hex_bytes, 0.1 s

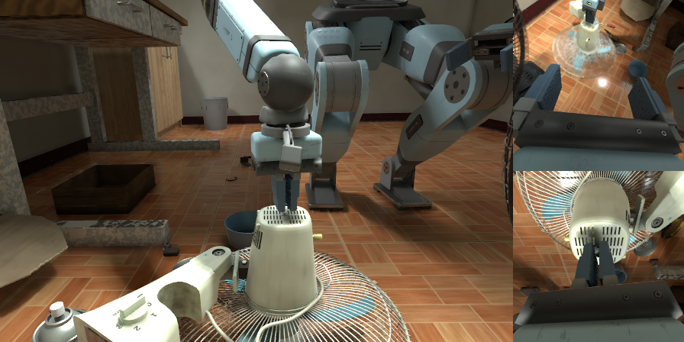R 40 187 442, 0 100 0, -99 0 -16, 7. L 414 -17 613, -86 42 -31, -35 -3 94, 94. Camera 471, -1 30 95, 100 2 0

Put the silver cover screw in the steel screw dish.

800800800800800800FF8800800800800800800000
